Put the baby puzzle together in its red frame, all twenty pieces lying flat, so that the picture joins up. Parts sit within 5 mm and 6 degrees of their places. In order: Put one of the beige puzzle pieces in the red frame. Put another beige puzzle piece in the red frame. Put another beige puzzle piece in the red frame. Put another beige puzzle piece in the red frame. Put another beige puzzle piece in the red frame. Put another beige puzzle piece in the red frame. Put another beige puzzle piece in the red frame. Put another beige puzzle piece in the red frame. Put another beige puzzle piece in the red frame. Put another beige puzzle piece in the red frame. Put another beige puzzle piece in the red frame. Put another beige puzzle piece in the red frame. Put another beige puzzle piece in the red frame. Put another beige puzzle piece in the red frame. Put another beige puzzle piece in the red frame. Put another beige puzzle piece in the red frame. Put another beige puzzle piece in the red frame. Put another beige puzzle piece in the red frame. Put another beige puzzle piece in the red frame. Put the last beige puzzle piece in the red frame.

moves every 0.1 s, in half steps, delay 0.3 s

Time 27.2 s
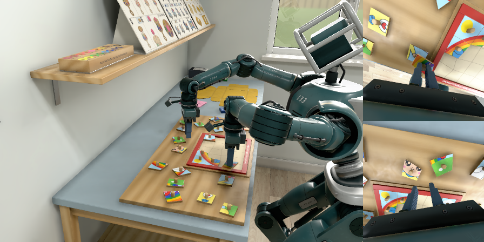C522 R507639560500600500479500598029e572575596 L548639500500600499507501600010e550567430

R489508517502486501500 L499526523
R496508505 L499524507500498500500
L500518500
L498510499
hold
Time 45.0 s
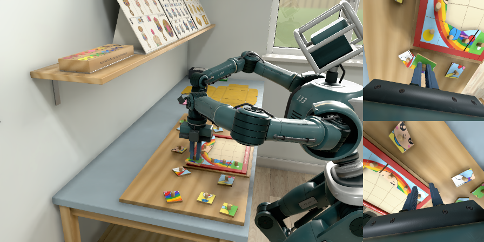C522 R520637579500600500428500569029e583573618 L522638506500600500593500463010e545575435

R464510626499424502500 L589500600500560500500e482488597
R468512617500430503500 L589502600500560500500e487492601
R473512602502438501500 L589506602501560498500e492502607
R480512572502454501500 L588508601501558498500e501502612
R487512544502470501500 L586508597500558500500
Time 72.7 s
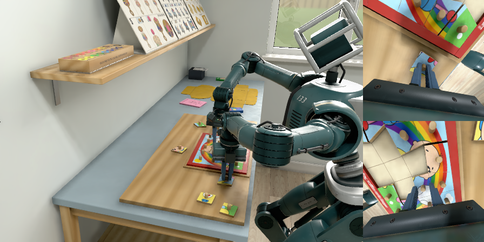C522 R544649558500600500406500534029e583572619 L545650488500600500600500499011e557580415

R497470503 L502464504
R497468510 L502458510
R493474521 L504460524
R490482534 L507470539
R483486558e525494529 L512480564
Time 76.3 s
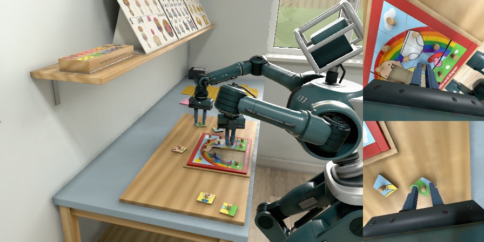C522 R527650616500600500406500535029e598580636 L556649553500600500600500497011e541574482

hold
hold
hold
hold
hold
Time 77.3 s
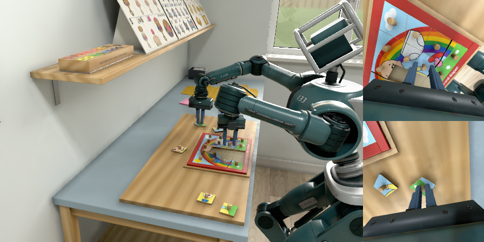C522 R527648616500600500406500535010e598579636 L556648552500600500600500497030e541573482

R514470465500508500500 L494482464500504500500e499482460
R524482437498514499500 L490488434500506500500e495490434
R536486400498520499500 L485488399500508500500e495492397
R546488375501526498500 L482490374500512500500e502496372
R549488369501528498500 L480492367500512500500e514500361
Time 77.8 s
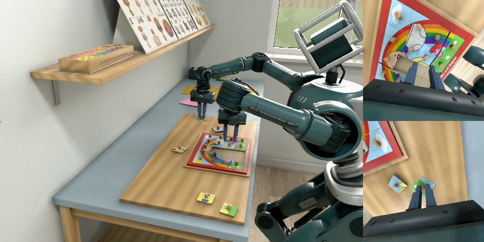C522 R530639608500600500409500541010e599574636 L555642544500600500600500495030e541569473

R547494371498528499500 L480494367498512499500e527508361
R546496372498528499500 L481494370498512499500e538514363
R549498369500528500500 L482498365497514500500e552522362
R547500371500528500500 L482500365499514502500e566532367
R549506372498528499500 L480502367498512499500e578540375
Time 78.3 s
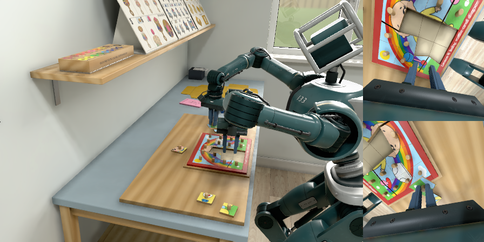C522 R542637574500600500421500562010e593567627 L550639511500600501599500484030e546570437

R549508372498528499500 L480504367498512499500e591546381
R545510379500526500500 L480508367497512500500e598550397
R539510390500524500500 L480508367499512502500
R531512412498520499500 L481510373499512502500
R521518440498514499500 L483510382497510500500
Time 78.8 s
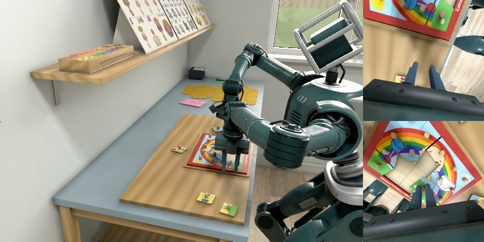C522 R554638540500600501439499579010e581561607 L546640476500600501596500473030e568581404

R512524466 L487508406497508500500
R506526487 L488504436497506500500
R501520498 L492504462
R499512502 L497506485498502499500
R500506500
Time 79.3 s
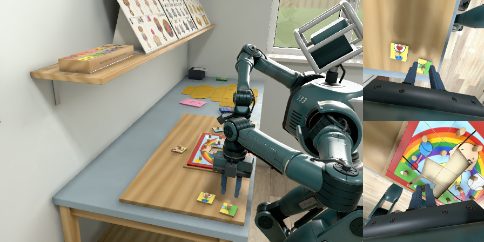C522 R560643526500600500447500585010e576561594 L542642450499600501594501465030e590593392

hold
hold
R499500502
hold
R499500502500502500500 L500508500
R502502501 L498520499
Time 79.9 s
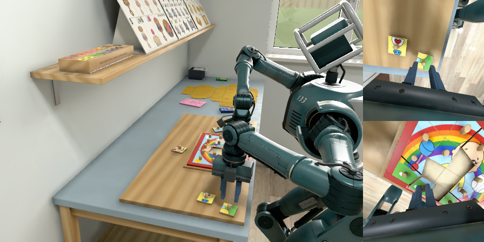C522 R559645526500600500447500585010e576562594 L542643448500600500593500464030e591594391

R500504503 L500530497
R500510503 L501532498
R503512497 L501528498
R505508491 L500516500
R503506490 L500506500
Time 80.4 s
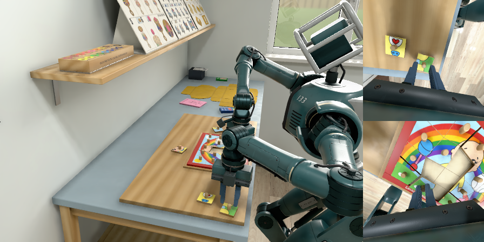C522 R559646526500600500448500585010e576563594 L542648448500600500593500464030e591594391

R501508493 L500502500
R503508497
hold
hold
hold
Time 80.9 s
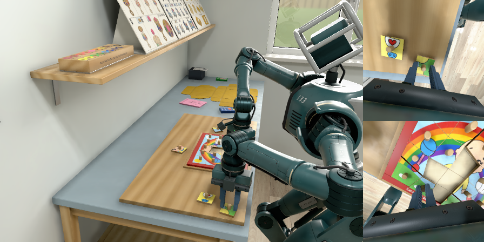C522 R560648525500600500448500585010e575564592 L542650448500600500593500464030e591595391

R501502498500500500519 L500500500500500500470
hold
hold
hold
hold
hold
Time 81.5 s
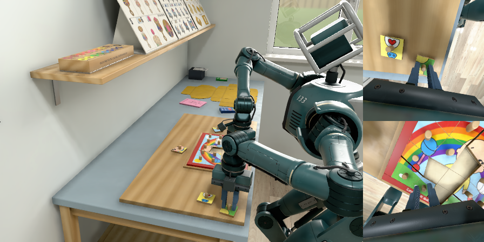C522 R560648525500600501448499585029e575564592 L542650448500600500593500464012e591595391

R500492500 L500490500
R500480500 L500476500
R499472504 L500464503
R498472512 L502458510500498500500
R496476523 L505462522
R495480535 L509472536
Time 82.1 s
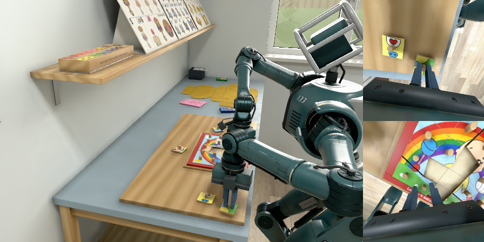C522 R560646525500600500448500585029e576562593 L542647448500600500593500464010e591594391

R490484562 L516482565500496500500
R484486598e539492584 L524486600500494500500e425452537
R480490624500502500500e552498603 L530488624500494500500e404436556
R480492631e560506604 L532488630500494500500e398432574
R479494628500502500500e562514595 L533494629501494498500e398440592
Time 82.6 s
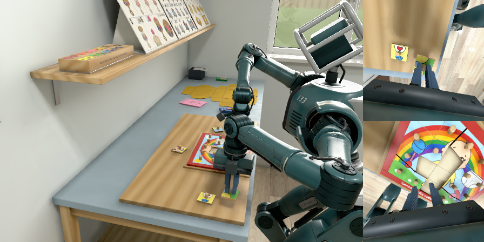C522 R559640533500600500448500585029e579560601 L544640456500600500594500466010e585591393

R478498630e565518588 L532498630501492498500e402444609
R478504630e564522576 L532500630503492500500e412450622
R480508631e563526568 L532502633503492500500e423458634
R482510622500502500500e558526556 L532504633503494500500e436468640
R482512610 L532508630503494500500e451480644
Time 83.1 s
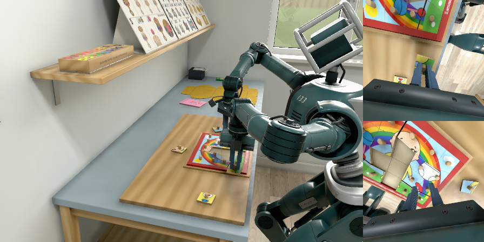C522 R553639570500600500449500586029e598564630 L553638492500600499596500472010e554572422

R484510588 L532510625503494500500e466486638
R490508562 L528510614503494500500
R495504535 L522514593503494500500
R497506513 L515520564
L506522536
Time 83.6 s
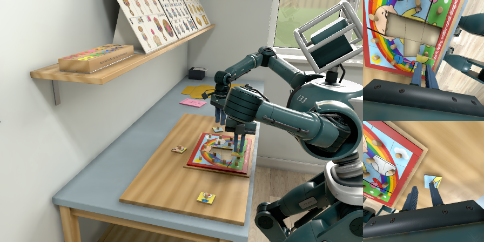C522 R549641598500600499450501587029e610570641 L561639525500600499598500478010e542566458

L501524514
L500522503
L498514499
hold
L499502502
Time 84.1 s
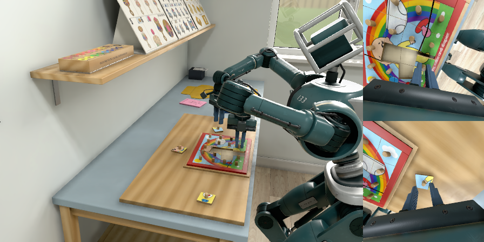C522 R548642601500600500450500587029e610570641 L564645536500600500598500480010e541569468

hold
R500502500 L500500500
hold
hold
R500512500 L500500500492500501500
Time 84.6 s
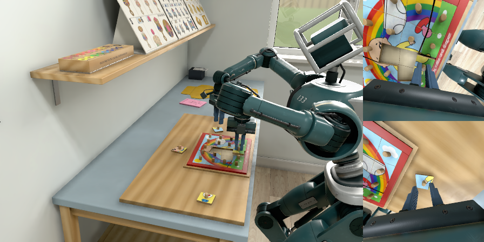C522 R548642601500600500450500587029e610570641 L564646537500600500598500480010e541569469

R499526502 L501500498485500503500
R500534503 L501506498487500503500
R499530502 L500512500
R500520500 L504510501
R500510500 L507506504502500501500
L506504502506500499500
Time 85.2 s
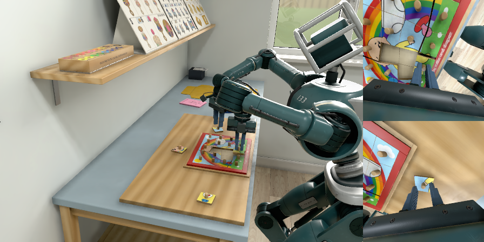C522 R548647601500600500450500587029e609573641 L564647536498600493598500480010e541569473

L502506501510500498500
L500508500511500496500
R500500500 L500508500507500498500
L500506500504500498500
L501502498
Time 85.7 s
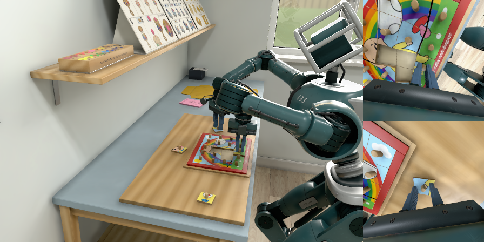C522 R548650601500600500450500587029e608573641 L565649537499600497598500480010e541571471

hold
hold
R500500500500500500470 L500502500500500500519
hold
hold
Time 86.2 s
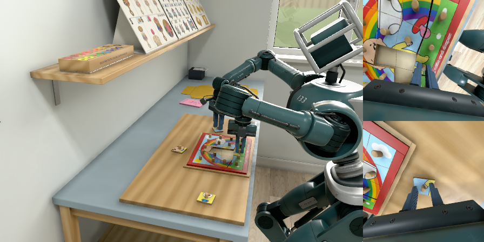C522 R548650601500600500450500587029e608573642 L565649537500600500598500480011e540571470

hold
hold
hold
R500498500 L500498500
R500484500 L500486500
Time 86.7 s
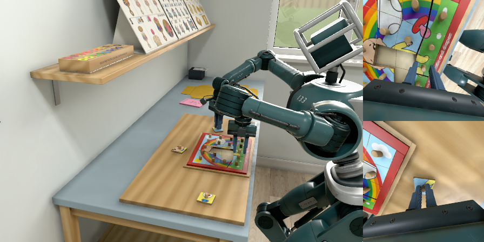C522 R548650601500600500450500587011e608573642 L565650537500600500598500480030e540571470

R500468500 L501474498
R501458493500502500500 L498470493
R501458486 L493472486
R500466472501504498500 L486476476e506484468
R500476456500506500500e481476479 L478482461e505488453
R501484423500508500500 L461486431e508496418
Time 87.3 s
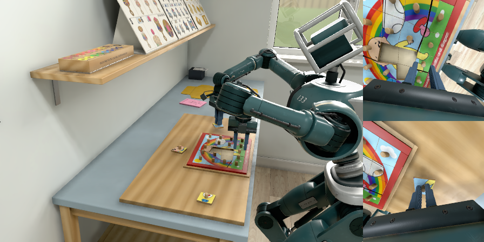C522 R549642600500600500451500587011e610571641 L564644535500600500598500480030e541569467

R503486393500512500500 L450490404e513506387
R504490376501514498500 L443490390500502500500e524512374
R502492375500516500500 L441492389e534518377
R504498376500516500500 L440494391e543522382
R504500376500514500500 L440498391e551526389
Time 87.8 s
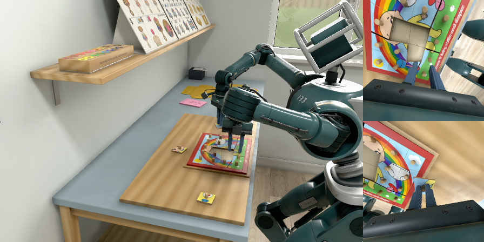C522 R549637578500600500459500591011e599563631 L554640516500600501598500480030e544568443

R501506376498514499500 L441500389e555530402
R501508379497514500500 L441504389497502500500e557532412
R502510388499514502500 L438506389e558534421
R502510400500512500500 L440508391e555532437
R502518429500508500500 L448510400499500502500e551528448
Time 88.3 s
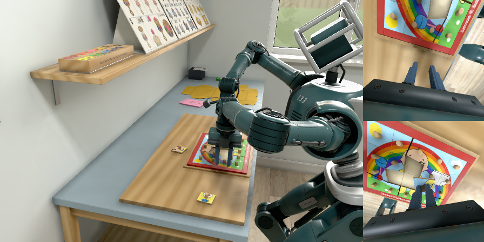C522 R549638546500600500471500596011e583559608 L539640488500600501598500479030e558576415

R502524457497506500500 L452510414
R501524480 L464506437
R499522494500500500500 L478504461
R500518500 L490504481
R499510502 L497506495
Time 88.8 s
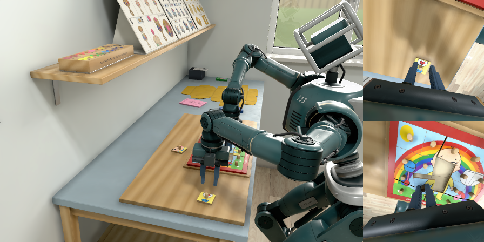C522 R549642529500600500479500598011e576561594 L526642464500600501598500478030e570583403

hold
hold
R500500500
hold
hold
R500500500499498492500
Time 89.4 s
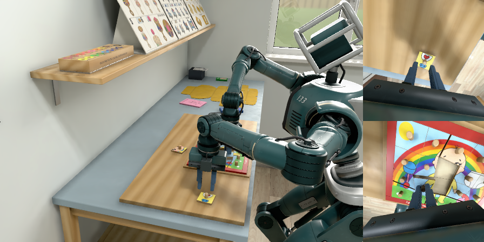C522 R549645529500600500478500598011e576562593 L525643461500600500598500478030e571584402

R500500500497496485500
R499506502497498487500
R499510502
R498510496
R494506492 L500502500
R492504494501500506500
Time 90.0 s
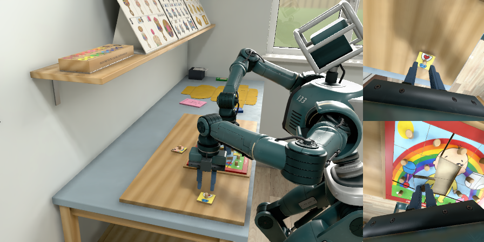C522 R549646529508600499477503597011e574566594 L525643461500600500598500478030e571584402

R497506497500500510500
R501508498501500511500
R501508498501500508500
R501506498
hold
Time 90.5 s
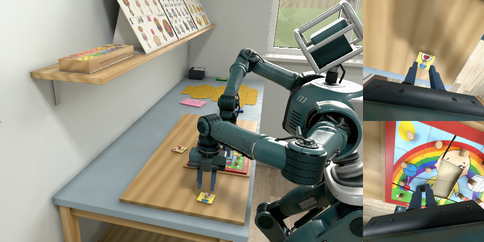C522 R548648528502600500477501597010e574565592 L525643461500600500598500478030e571584402

hold
R501502498500498500519
hold
R500502500500500500500
hold
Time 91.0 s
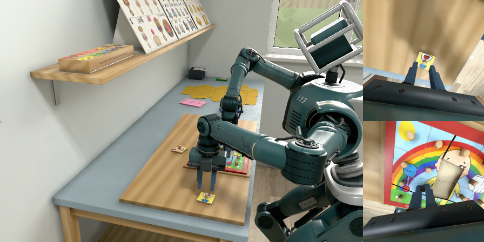C522 R548648528500600500477500597015e574564592 L525643461500600500598500478030e571584402

hold
hold
R498492499
R498478499
R496470502
R491470505
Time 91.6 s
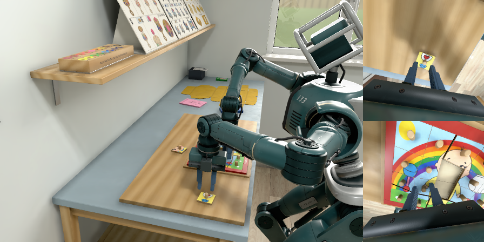C522 R548648528500600500477500597029e574564592 L525643461500600500598500478030e571584402

R480476509
R464480515
R438484524
R405488536
R384494547
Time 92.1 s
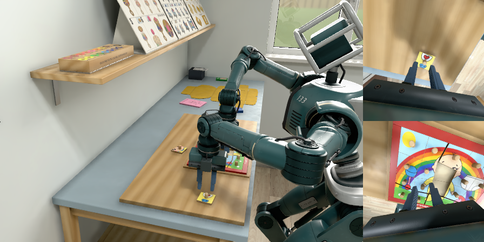C522 R545642529500600500477500597029e576562593 L525643461500600500598500478030e571584402

R375500550
R381506547
R390510542
R412510534
R440508526
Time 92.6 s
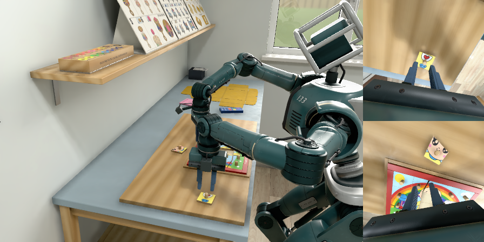C522 R519639540501600500477500597029e572570592 L525643461500600500598500478030e571584402

R466506513
R486506504
R496506499
hold
hold
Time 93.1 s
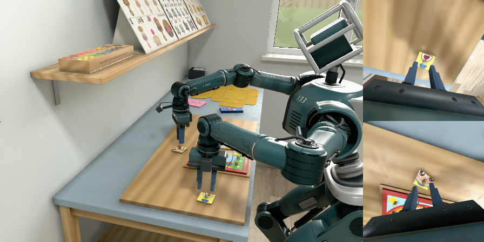C522 R502642547501600500477500597029e568580582 L525643461500600500598500478030e571584402

R500500500
hold
R500506500
R500520500
R502530501
R502534501
R500526500
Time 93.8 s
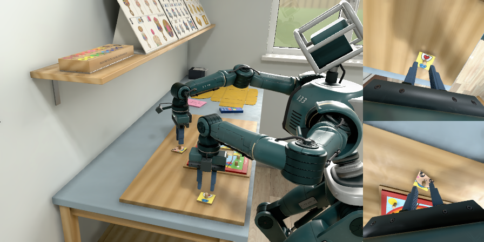C522 R502643547500600500477500597029e568581582 L525643461500600500598500478030e571584402

R500516500
R500506500
hold
hold
R500500500500500500470
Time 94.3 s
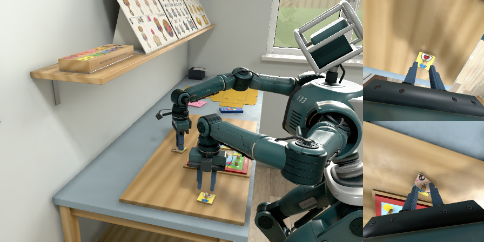C522 R502649547500600500477500597029e568584582 L525643461500600500598500478030e571584402

hold
hold
hold
hold
hold
R500498500
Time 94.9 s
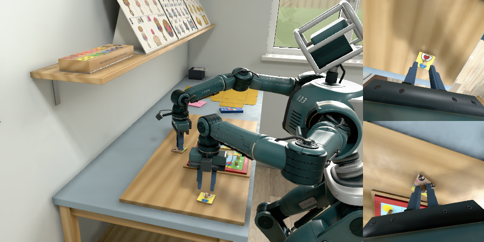C522 R502649547500600500477500597011e568584582 L525643461500600500598500478030e571584402

R500486500
R500470500
R506458499500498500500
R511456499
R523466498500496500500
R537478497500492500500e511462530
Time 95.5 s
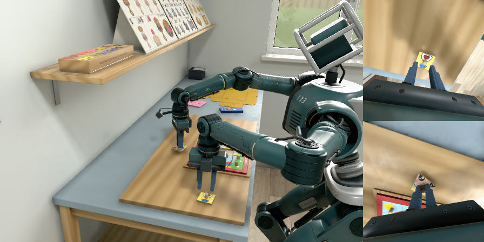C522 R502645547500600500476500597010e568581583 L525643461500600500598500478030e571584402

R565486494500484500500
R589488490498480499500
R601494490498478499500
R601500490500478500500
R594504490500478500500
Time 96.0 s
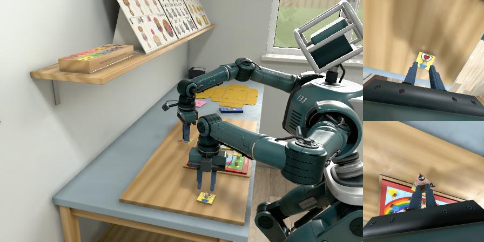C522 R513638546499600500468499595010e572571594 L525643461500600500598500478030e571584402

R582508492500482497500
R559514494500486497500
R537520497
R518524497500496500500
R506526499
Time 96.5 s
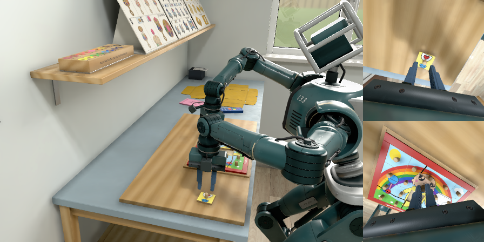C522 R537639543500600500452500587010e578565604 L525643461500600500598500478030e571584402

R500518500
R500510500
hold
hold
hold
